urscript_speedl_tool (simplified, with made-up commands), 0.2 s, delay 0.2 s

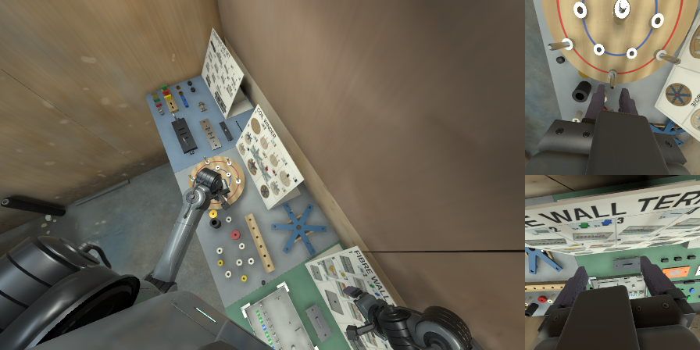R 314 742 -161, 0 100 0, 52 0 -86, 94. L -182 825 233, 1 100 0, 92 -1 39, 28. Base. Head 29 68. Camera 969, 0 93 38, 100 0 0

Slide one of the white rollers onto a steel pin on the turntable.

right: speedl(in_tool([0.000, 0.000, 0.000, 0.00, 0.00, 0.00]), a=5)
right: rq_move(0)
left: speedl(in_tool([-0.095, -0.030, 0.110, 0.01, 0.01, -0.68]), a=5)
left: rq_move(141)
set_base([0.000, 0.000, 0.00])
set_head([0.00, 0.00])
